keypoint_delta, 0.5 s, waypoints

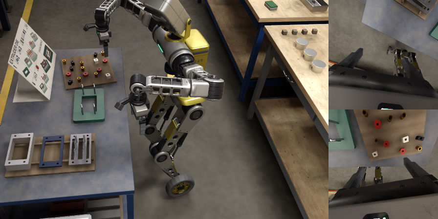R -273 1134 1596, 0 100 -1, -34 1 94, 110. L -49 1055 976, 0 100 0, -34 0 94, 110. Base. Camera 1320, 4 71 71, 100 -6 0

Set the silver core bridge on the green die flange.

R497505515500500502500498502 L500500500500500500500500500 B500500500
